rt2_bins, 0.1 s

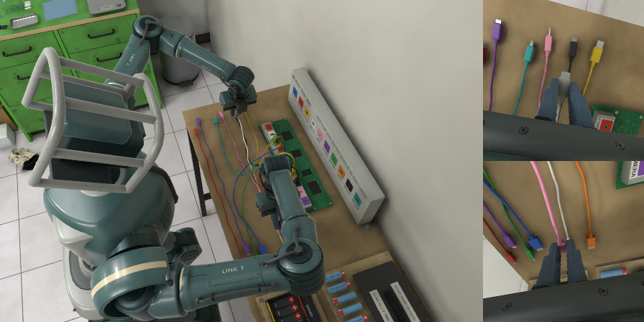R 418 -76 77, 0 -27 -96, 100 0 0, 10. L 436 358 75, 0 27 -96, 100 0 0, 15. Base. Camera 155 -513 1112, 19 53 -82, 94 -33 0

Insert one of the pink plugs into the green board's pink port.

0 133 132 133 143 127 128 255 133 124 133 112 128 128 255 128 128 128
